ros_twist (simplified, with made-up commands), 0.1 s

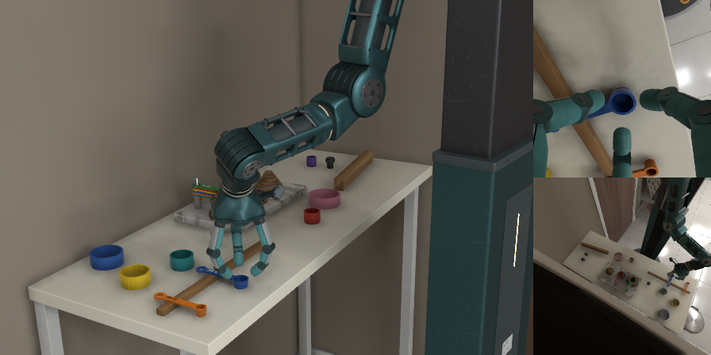R 207 300 41, 0 0 -100, -75 67 0, 39, tips 0 -28 152, 24 14 153, -24 14 153. Base. Camera -588 1151 590, 62 -72 -31, -77 -64 -3

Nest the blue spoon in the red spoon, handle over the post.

twist: {linear: {x: 0.005, y: -0.002, z: -0.061}, angular: {x: 0.00, y: 0.00, z: 0.00}}
gripper: {position: 0.031}
thumb: {thumb_x: 0.000, thumb_y: 0.000, thumb_z: 0.000}
index: {index_x: 0.000, index_y: 0.000, index_z: 0.000}
middle: {middle_x: 0.000, middle_y: 0.000, middle_z: 0.000}
cmd_vel: {linear: {x: 0.000, y: 0.000}, angular: {z: 0.00}}
